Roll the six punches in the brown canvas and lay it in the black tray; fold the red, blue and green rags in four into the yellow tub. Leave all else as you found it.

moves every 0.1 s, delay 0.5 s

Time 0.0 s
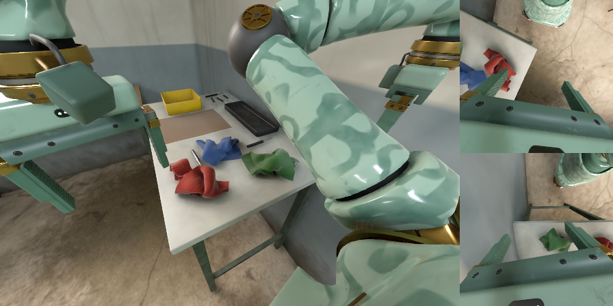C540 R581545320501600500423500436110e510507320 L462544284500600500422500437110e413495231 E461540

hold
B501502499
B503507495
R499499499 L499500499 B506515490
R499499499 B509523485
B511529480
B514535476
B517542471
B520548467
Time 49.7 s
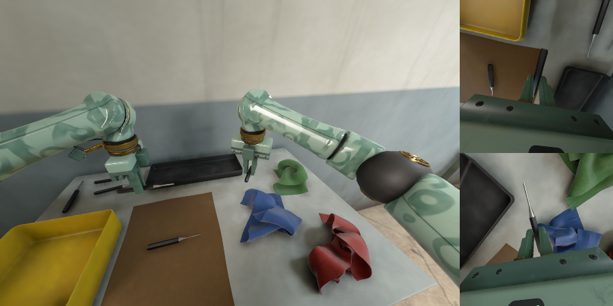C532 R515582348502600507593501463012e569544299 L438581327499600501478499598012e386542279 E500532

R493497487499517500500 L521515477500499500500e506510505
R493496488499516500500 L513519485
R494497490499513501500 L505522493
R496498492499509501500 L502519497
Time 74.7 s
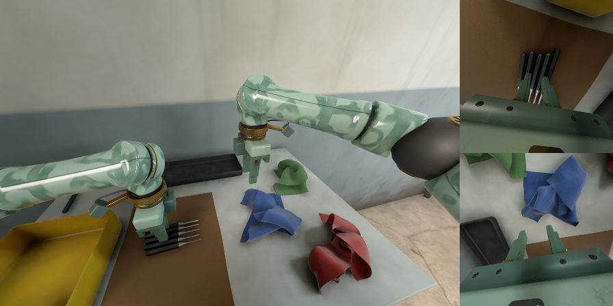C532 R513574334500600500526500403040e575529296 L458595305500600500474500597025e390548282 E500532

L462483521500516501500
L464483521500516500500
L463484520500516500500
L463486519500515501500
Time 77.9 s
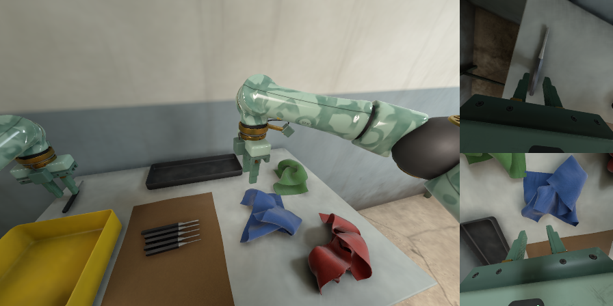C532 R513574334500600500526500403040e575529296 L369594338499600505593500538028e376560266 E500532

L500507500
hold
L500500499
hold
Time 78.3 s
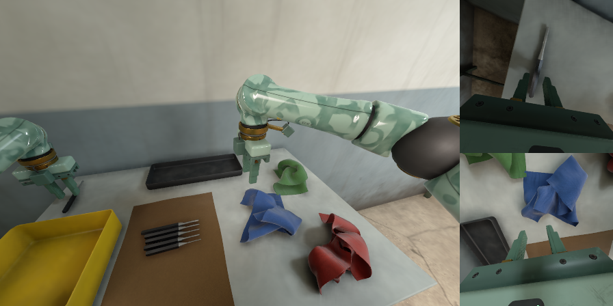C532 R513574334500600500526500403040e575529296 L369596338499600505593499538028e377561266 E500532

hold
hold
L500499500501499500494
hold
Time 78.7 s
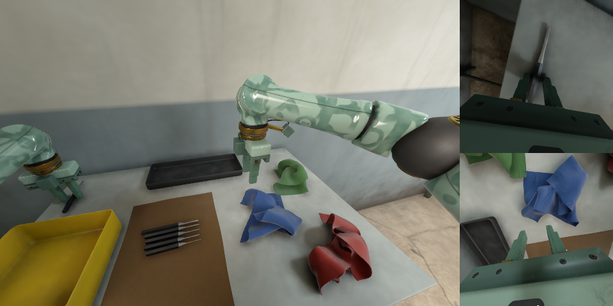C532 R513574334500600500526500403040e575529296 L369600338499600505593499538028e377563266 E500532

L500499499500500500500
L500499499500500500494
L500499500500500500500
L500499500500500500494
hold
L500499499500500500496
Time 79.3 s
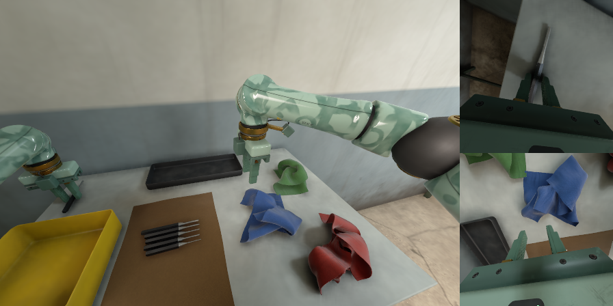C532 R513574334500600500526500403040e575529296 L369600338499600506592499539022e377563265 E500532

hold
L500499499500500500496
hold
hold
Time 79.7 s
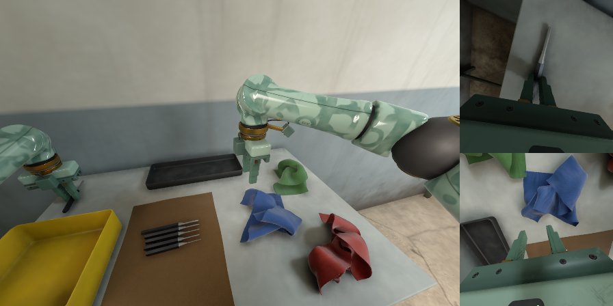C532 R513574334500600500526500403040e575529296 L369600338499600505592499538012e377563265 E500532

L502493499
L503486498
L505476497
L507467496
L510461496
L514461495500498500500
L522471494499493500500
L531481492499488499500
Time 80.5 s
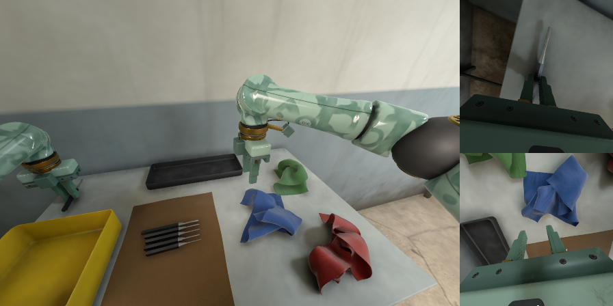C532 R513574334500600500526500403040e575529296 L370598338499600505592499538012e377562265 E500532

L536490491499485499500
L539494491499483499500
L540496491499483499500
L541496491499483498500
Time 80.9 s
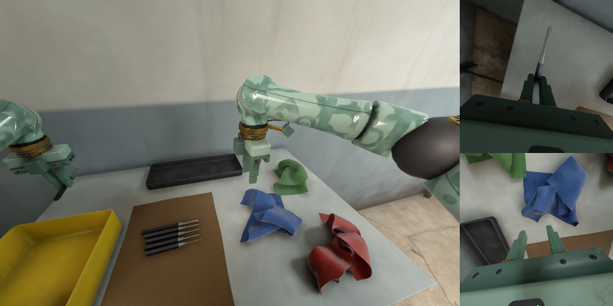C532 R513574334500600500526500403040e575529296 L374583337498600506592499539012e375554266 E500532

L541496491499483498500
L540496491499483498500
L540496491499482499500
L541496491498482499500
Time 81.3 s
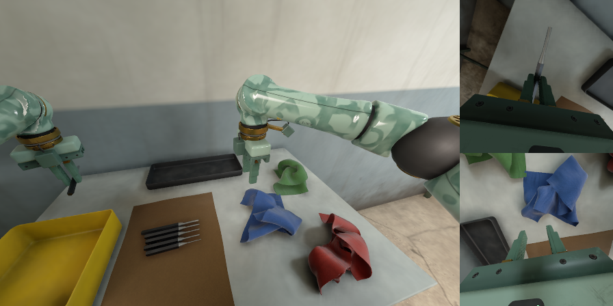C532 R513574334500600500526500403040e575529296 L388578333497600504582500558012e374549265 E500532

L541495491499483499500
L540496490499483499500
L539499486499483499500
L538502482500483500500
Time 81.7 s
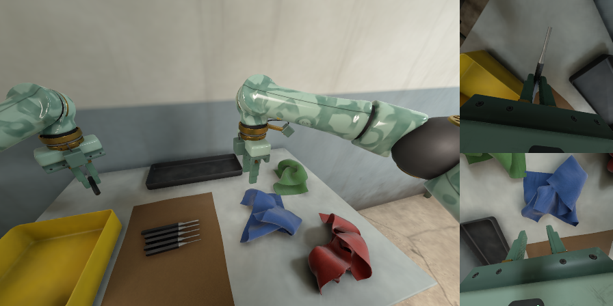C532 R513574334500600500526500403040e575529296 L405576329498600503565499576012e375545267 E500532

L537506477500483500500
L537510473500483501500
L537511471500483501500
L537511472500484501500e512498512
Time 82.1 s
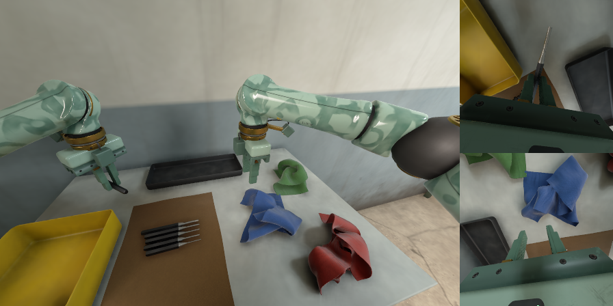C532 R513574334500600500526500403040e575529296 L422575326499600501542500591012e379541271 E500532

L536511472500483501500
L536512471499483501500
L536511471500483501500
L535512472500484501500
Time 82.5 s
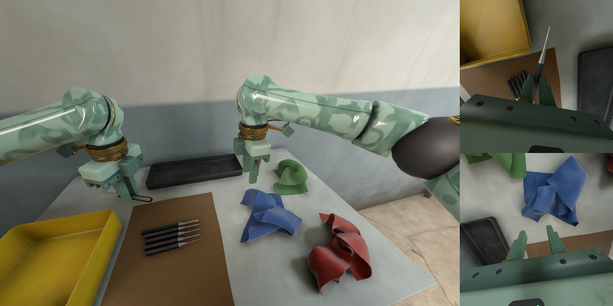C532 R513574334500600500526500403040e575529296 L438578316498600500518500598012e382538274 E500532

L527518480500489500500
L517523488500494500500
L509521495500497499500
L504515498
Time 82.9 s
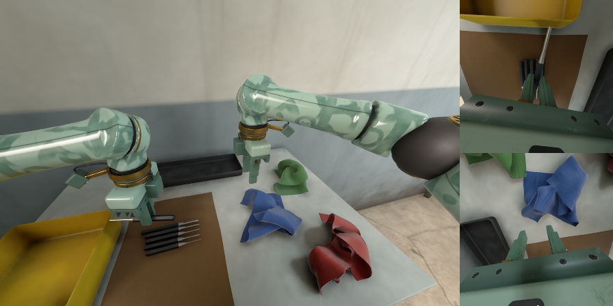C532 R513574334500600500526500403040e575529296 L454583304495600500493500600012e388536280 E500532

L502508499
hold
hold
hold
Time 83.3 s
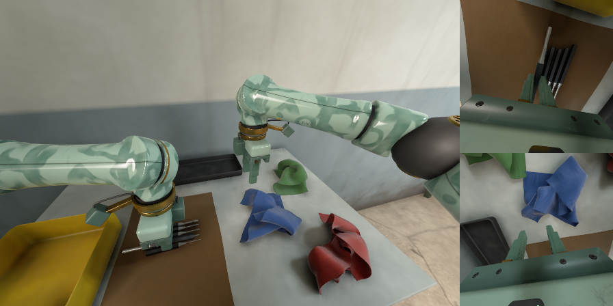C532 R513574334500600500526500403040e575529296 L465591296494600499475500597012e397536286 E500532

L500501499
L500503499
L500503499
L500503499
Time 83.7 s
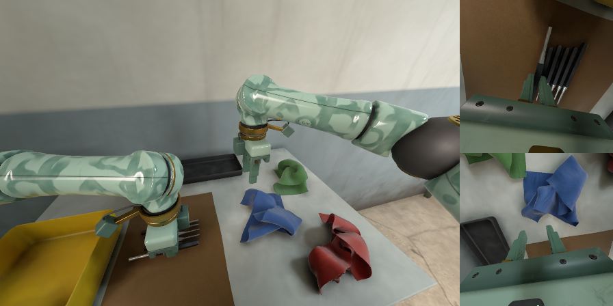C532 R513574334500600500526500403040e575529296 L466595295495600499474500597012e397539287 E500532

hold
hold
hold
L500499499500500500510
hold
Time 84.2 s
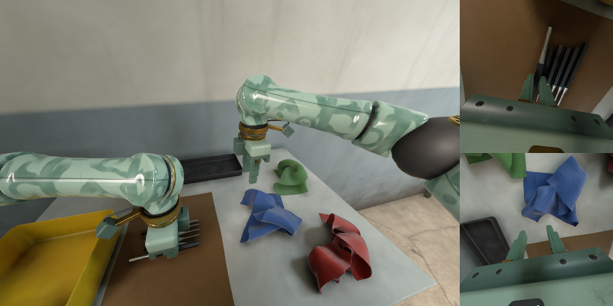C532 R513574334500600500526500403040e575529296 L466597295495600499474500597012e397540287 E500532

hold
L500500500
hold
hold
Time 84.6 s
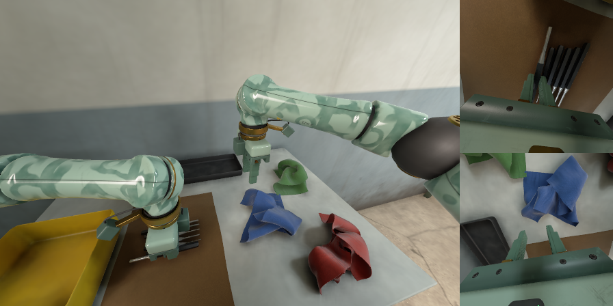C532 R513574334500600500526500403040e575529296 L466597295495600499475500597012e397540287 E500532

hold
hold
hold
hold
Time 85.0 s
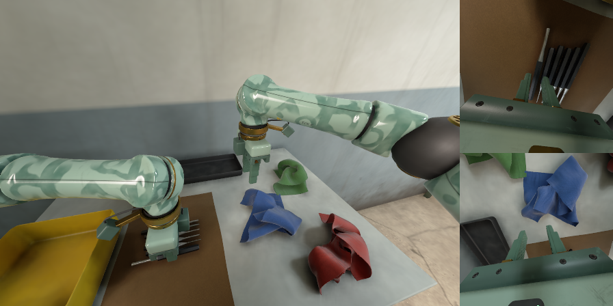C532 R513574334500600500526500403040e575529296 L466597295495600499474500597022e397540287 E500532

L500494499
L500487500500500500503
L501480504500501500500
L502477511500503500504
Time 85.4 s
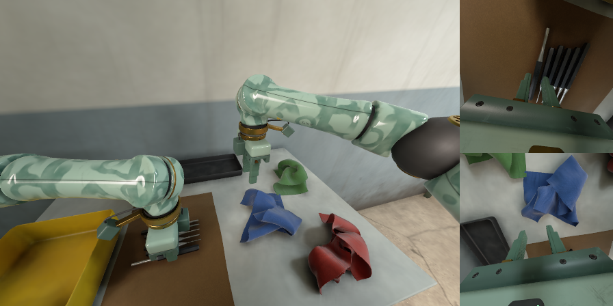C532 R513574334500600500526500403040e575529296 L466597295495600499475500597022e397540287 E500532

L505479525500507499500
L506483537500509498504e510502506
L507485541500510498500
L507486541501510498503
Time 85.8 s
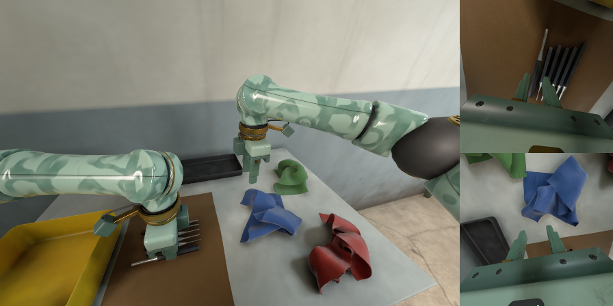C532 R513574334500600500526500403040e575529296 L466594295495600499475500597025e397538287 E500532

L507487537501509498500
L506488533501508498500
L504491524501506499500
L503494516501504499500
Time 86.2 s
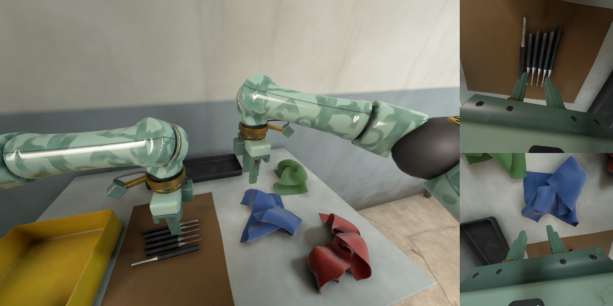C532 R513574334500600500526500403040e575529296 L469585307497600499485501599033e400535288 E500532

hold
L500499502501501500500
hold
hold
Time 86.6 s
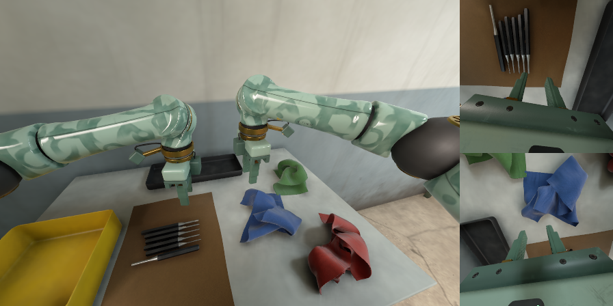C532 R513574334500600500526500403040e575529296 L471580323499600499498501600036e406536292 E500532

B500500501
B500501510
B500502527
L499500499 B499503544
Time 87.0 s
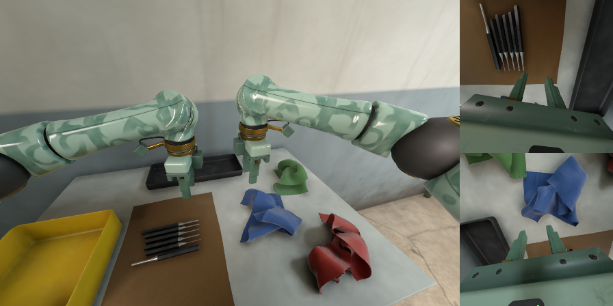C532 R513574334500600500526500403040e575529296 L472579326500600500501500600036e408536293 E500532

B499504556
B499505561
B499504557
B499503548
B499502533
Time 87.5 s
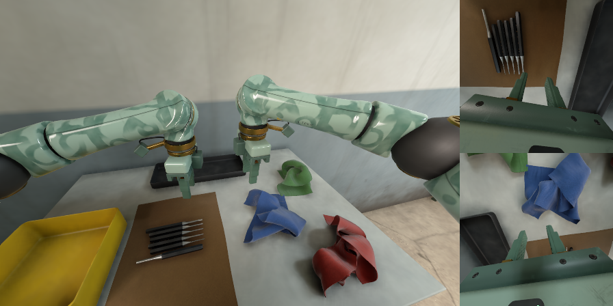C532 R513574334500600500526500403040e574529296 L472579326500600500501500600036e408536293 E500532

hold
hold
hold
hold
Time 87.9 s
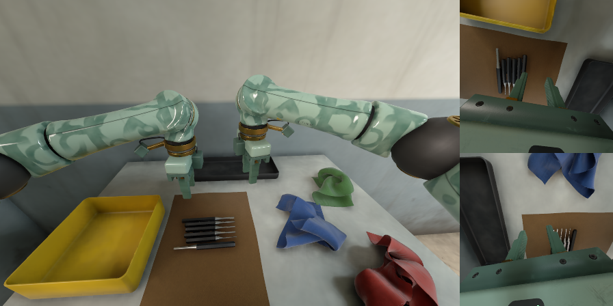C532 R514574334500600500526500403040e575529296 L472579326500600500501500600036e409536293 E500532

hold
hold
hold
R500502500500501500500 L501501502
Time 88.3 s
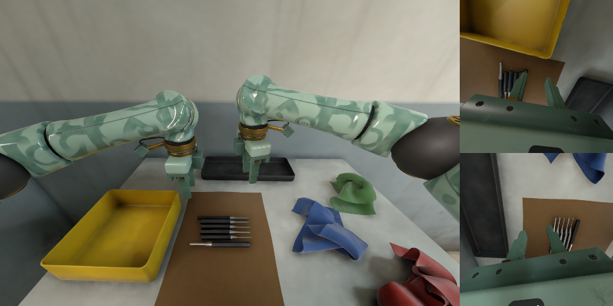C532 R513574334500600500526500403040e575529296 L472579326500600500501500600036e408536293 E500532

R499505501500503500496 L502503505
R499510503500505500500 L504507510
R499514505500507500494 L506509514500500500497
R499518506500509500500 L508511517
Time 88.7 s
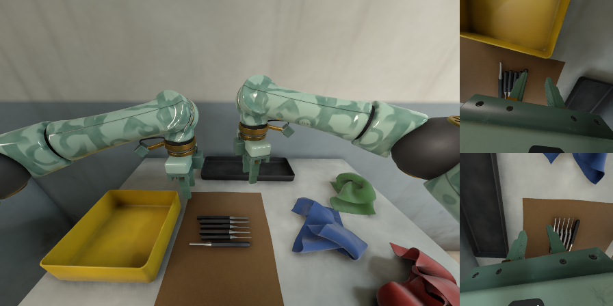C532 R513574334500600500526500403040e575529297 L472579326500600500501500600036e408536293 E500532

R498519506500510501497 L508513519501500500497
R498520506500510501500 L508515519
R498521506501510500500 L507515518
R499523504501508500500 L505518514
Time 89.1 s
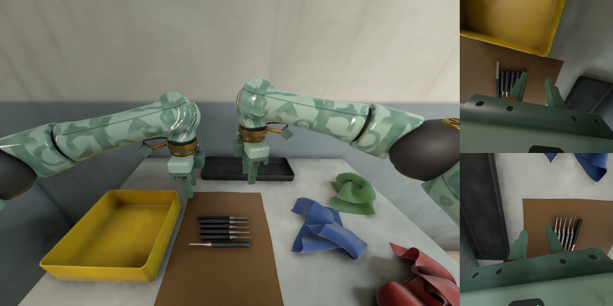C532 R513577335500600500522500402036e574530297 L473581328500600500501500600036e410537294 E500532

R499525502500505500500 L503521509
R499524501 L502521503
R500520500 L500518500
R500515499 L500514499
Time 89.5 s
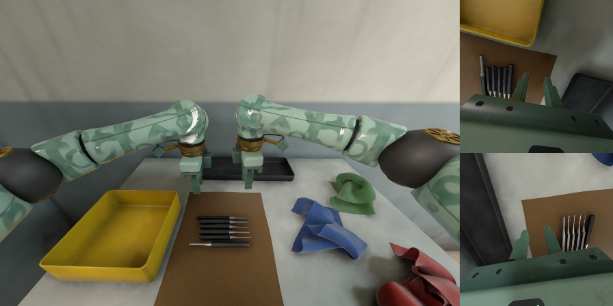C532 R512585338500600500508500400031e573534298 L476587336500600499501501600030e417542296 E500532

R500510499 L500509500
R500505500 L500504499
hold
R500499499
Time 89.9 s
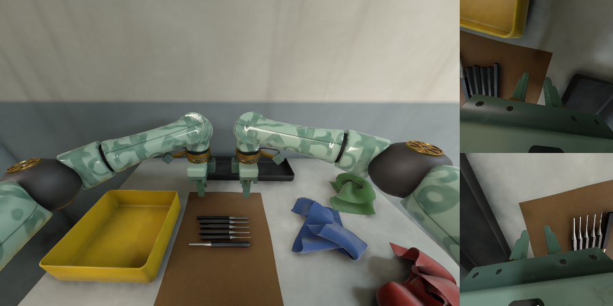C532 R512595339500600500499500400031e572540298 L478595340500600500501500600030e420548297 E500532

L500499500
hold
R500500499 L500501500
R500502499 L500502499
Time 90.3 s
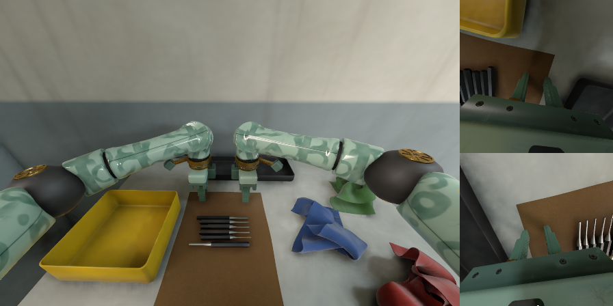C532 R512601339500600500499500400031e572544299 L478600340500600500501500600030e420551297 E500532

R500503500 L500502499
R500503500 L500502499
R500502499 L500502499
R500502499500500500497 L500503499
R500503499500500500496
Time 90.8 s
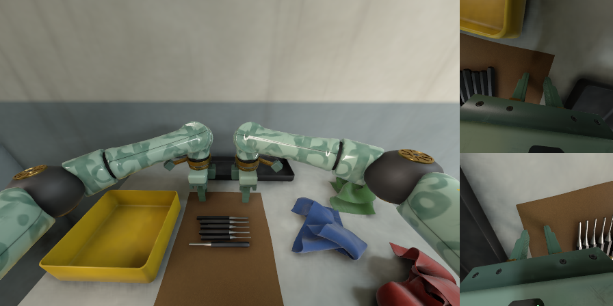C532 R512601339500600500500500400031e572544299 L478600341500600500501500600030e420551297 E500532

R500503500500500500497 L500503499500500500494
R500503499
R500503498500500500495 L500503498499500500497
R500503498 L500503497
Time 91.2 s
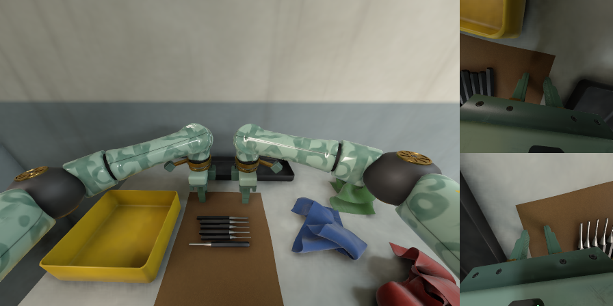C532 R512602340500600500500500400031e572545299 L478601341500600500501500600030e420551297 E500532

R500502498500500500497 L500503497500500500495
R500502497 L500503497
R501502497500500500495 L500502497499500501496
R501503497 L499502497
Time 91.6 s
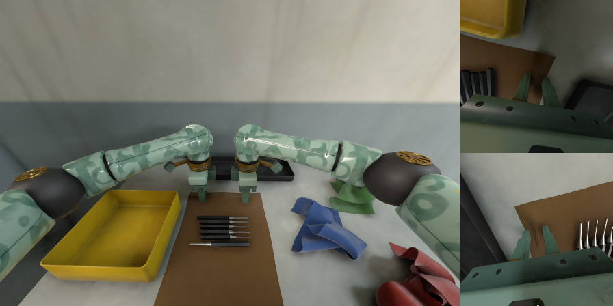C532 R512602340500600500499500400025e572545299 L478601341500600501501499600024e420552297 E500532

R500503497500500500497 L500503497500500500497
R500502497 L500503496
R500502497500500500497 L500502496499500500496
R501503497 L499502497
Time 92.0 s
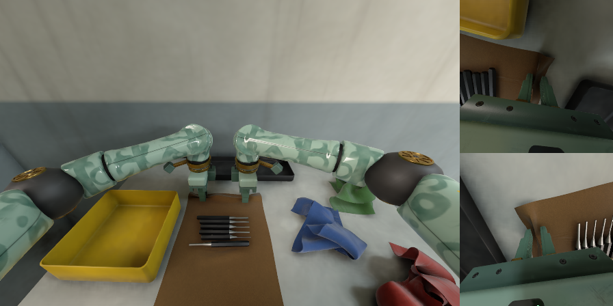C532 R512602339500600500500500400018e573545299 L478601340501600501501499600017e419552297 E500532

R501503497499500500497 L499503497500500501497
hold
hold
L499503500499500500500
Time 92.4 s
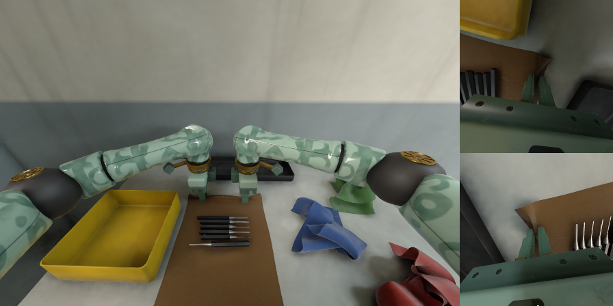C532 R512602338500600500500500400009e573544299 L478601339500600501501499600010e419552297 E500532

R500502499500501500497
hold
R501503500
hold
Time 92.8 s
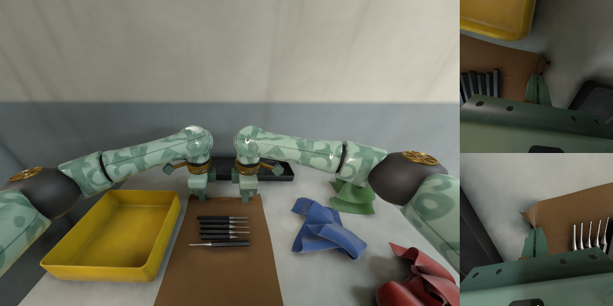C532 R512602337500600500500500400002e574544299 L478601338500600501501499600002e418551297 E500532

hold
R501501499500500499500 L499500499
R501498498 L499497498501500501500
R500493497501500500500 L499493497502500501500
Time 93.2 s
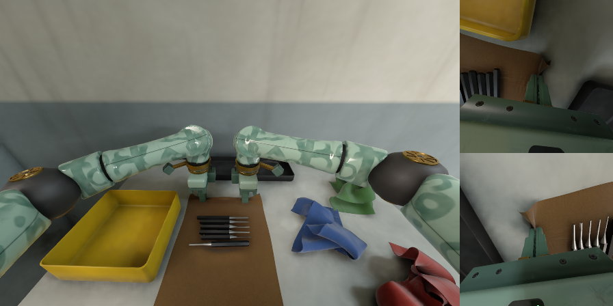C532 R512602337500600500499500400002e574544299 L478601338500600500501500600002e418551297 E500532

R500488496502500500500 L500488496502500500500
R500485495503500499500 L500485495503500500500
R501484494504500499500 L500484494504500500500
R501485492504500500500 L499484492504500500500
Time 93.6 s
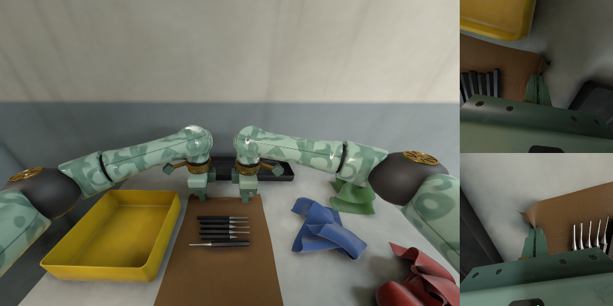C532 R512602337500600500499500400002e574544299 L478601338500600500501500600002e418551297 E500532

R500485490505500500500 L500486489505500500500
R500487488505500500500 L500487488506500501500
R500488488506500500500 L499488488505500501500
R500490488506500500500 L500489488505500500500
